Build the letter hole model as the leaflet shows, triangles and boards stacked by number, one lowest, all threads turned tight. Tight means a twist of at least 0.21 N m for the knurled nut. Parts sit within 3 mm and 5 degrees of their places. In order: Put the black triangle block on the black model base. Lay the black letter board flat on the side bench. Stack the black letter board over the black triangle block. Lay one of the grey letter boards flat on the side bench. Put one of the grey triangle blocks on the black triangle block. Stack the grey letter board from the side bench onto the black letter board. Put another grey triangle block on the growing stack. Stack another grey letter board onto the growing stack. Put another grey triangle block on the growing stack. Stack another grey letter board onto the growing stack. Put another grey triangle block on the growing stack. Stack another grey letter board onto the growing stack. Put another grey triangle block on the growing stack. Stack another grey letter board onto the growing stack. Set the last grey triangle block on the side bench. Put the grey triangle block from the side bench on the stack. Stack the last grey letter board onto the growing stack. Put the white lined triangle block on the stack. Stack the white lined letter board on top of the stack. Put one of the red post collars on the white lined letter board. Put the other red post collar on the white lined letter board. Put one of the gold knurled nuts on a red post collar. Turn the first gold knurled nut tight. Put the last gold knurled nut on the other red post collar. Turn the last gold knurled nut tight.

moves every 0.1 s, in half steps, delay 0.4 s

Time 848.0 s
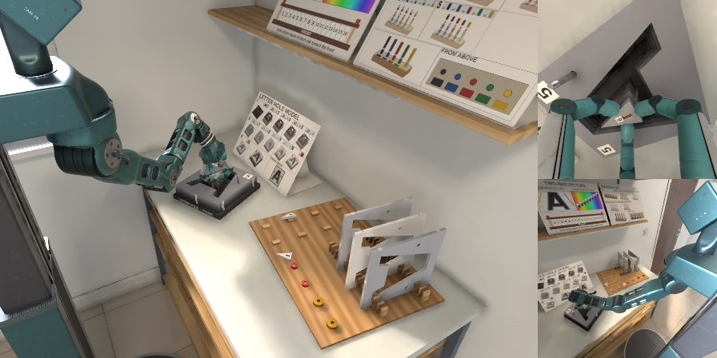C533 R446696554500600505400500509025t500479636i517510636m482510636e415651489

R500516500i493493495m509490492
Ri493493495m509490492
R500502500i493493495m509490492
Ri493493495m509490492
Ri493493495m509490492
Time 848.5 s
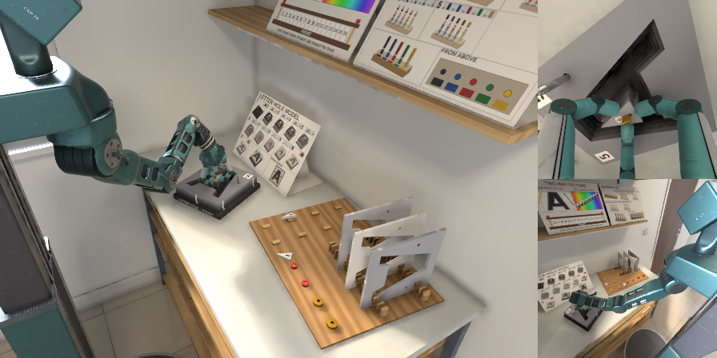C533 R446699554500600505400500509025t500479636i517510636m482510636e415652489

Rt500507496i495495497m507493495
Rt500502498i498498499m503497498
Rt500499500i501500500m499500500
Rt500498500
Rt500498500i502501500m498501500
Rt500497500i502501500m498501500
Rt500495500i506503500m495503500
Rt500494501i505503501
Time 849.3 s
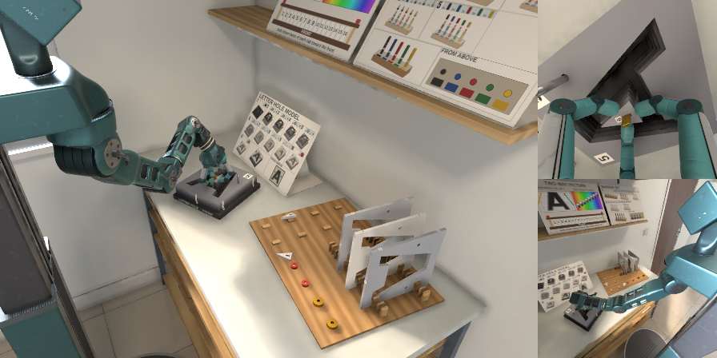C533 R446700554500600505400500509026t500478636i518510635m481511636e415652489

Rt500497501
hold
hold
hold
hold
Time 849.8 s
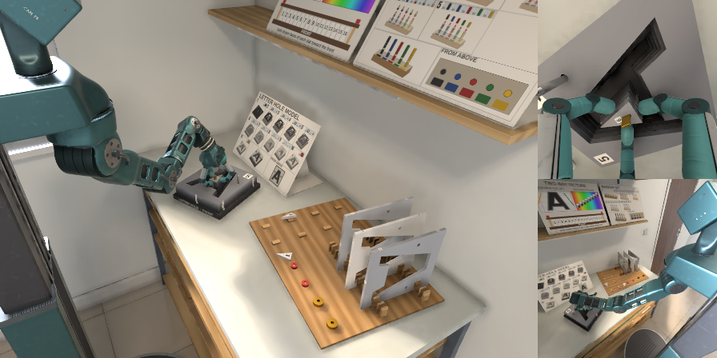C533 R446700554500600505400500509039t500471637i523513636m476514636e415652488

hold
R500498500
R500490500
R500478500
R501456498
R501438498
R500428500
R500434500
R500458500
